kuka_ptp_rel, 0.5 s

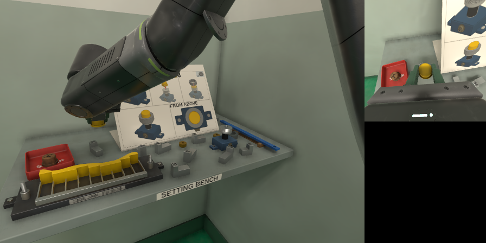R joints -27 43 73 -48 32 -111, 759 202 131, 71 -9 -69, -13 -99 -1, 32. Torso joints 371. Camera 166 295 331, 78 -52 -34, -54 -84 3

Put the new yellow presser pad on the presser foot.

PTP_REL {A1 5.76, A2 -9.92, A3 14.52, A4 -3.92, A5 -1.98, A6 5.65}
GRIP(0.9)
